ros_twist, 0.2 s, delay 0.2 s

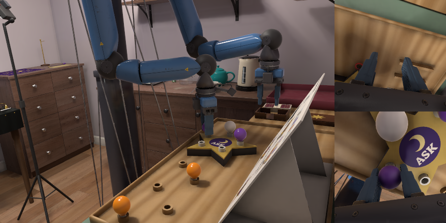R 369 -42 66, 0 0 -100, 68 -73 0, 39. L 516 166 129, 0 -1 -100, 99 15 0, 48. Base. Camera 821 -860 417, -58 76 -29, 81 59 -7

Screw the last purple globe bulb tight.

right_twist: {linear: {x: 0.000, y: 0.000, z: 0.000}, angular: {x: 0.00, y: 0.00, z: 0.00}}
right_gripper: {position: 0.054}
left_twist: {linear: {x: 0.000, y: 0.000, z: 0.000}, angular: {x: 0.00, y: 0.00, z: 0.00}}
left_gripper: {position: 0.048}
cmd_vel: {linear: {x: 0.000, y: 0.000}, angular: {z: 0.00}}
